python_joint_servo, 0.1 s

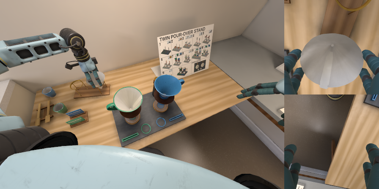R joints 93 90 -74 121 100 -106 -19, 362 -378 1021, 0 0 -100, 63 78 0, 112, tips 19 -66 131, 19 66 132, -19 66 132, -19 -66 131. L joints 116 72 -123 105 -84 80 65, 450 360 908, 0 -1 -100, 82 57 -1, 100, tips 18 58 132, 19 -58 131, -19 -58 132, -19 58 132. Torso joints 655. Base. Head 12 57. Camera 121 14 1342, 53 11 -84, 20 -98 0
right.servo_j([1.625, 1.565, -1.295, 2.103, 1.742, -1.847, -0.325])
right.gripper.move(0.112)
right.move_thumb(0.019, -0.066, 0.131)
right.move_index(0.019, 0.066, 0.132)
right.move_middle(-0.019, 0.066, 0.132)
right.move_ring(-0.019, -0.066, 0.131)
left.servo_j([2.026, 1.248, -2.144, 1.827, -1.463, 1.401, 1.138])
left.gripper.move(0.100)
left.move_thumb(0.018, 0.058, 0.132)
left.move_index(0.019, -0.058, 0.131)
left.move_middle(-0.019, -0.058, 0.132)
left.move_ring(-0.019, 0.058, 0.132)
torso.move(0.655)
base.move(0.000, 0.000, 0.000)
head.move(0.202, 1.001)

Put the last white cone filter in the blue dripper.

right.gripper.move(0.111)
right.move_index(0.019, 0.065, 0.132)
right.move_middle(-0.019, 0.065, 0.132)
left.servo_j([2.030, 1.249, -2.141, 1.827, -1.461, 1.407, 1.139])
left.gripper.move(0.085)
left.move_thumb(0.018, 0.056, 0.132)
left.move_index(0.019, -0.054, 0.133)
left.move_middle(-0.019, -0.055, 0.132)
left.move_ring(-0.019, 0.056, 0.132)
